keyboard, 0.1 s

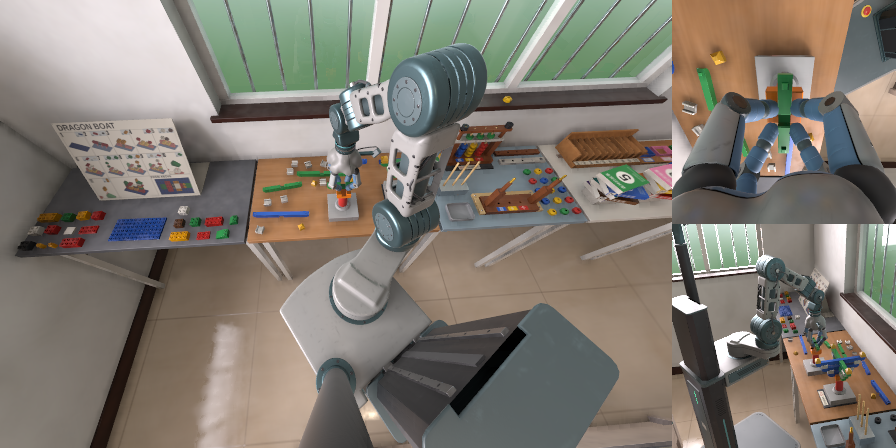R 26 622 508, 0 100 0, -65 0 -76, 25, tips 0 -21 157, 23 0 157, 0 22 157, -22 0 157. Base. Head -36 61. Camera 1529, 0 88 48, 100 0 0

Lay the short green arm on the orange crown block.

> d1 f2 x15
